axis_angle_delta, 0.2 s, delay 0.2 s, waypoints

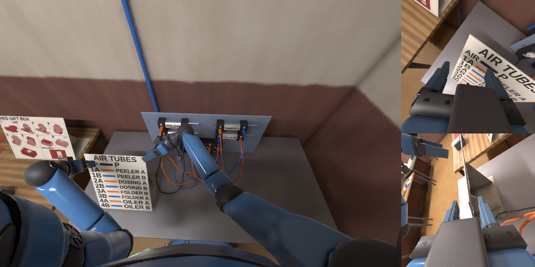R 474 271 1080, -25 82 -51, 90 -1 -44, 44. L 393 537 1094, 49 23 -84, 42 -91 -1, 80. Base. Camera 106 3 1722, 62 3 -78, 4 -100 0

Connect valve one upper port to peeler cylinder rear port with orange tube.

right position: 0.1 0.0 -0.2; rotation: -0.86 0.18 -0.48 0.1
left position: 0.1 0.1 -0.2
base: 0.0 0.0 0.0
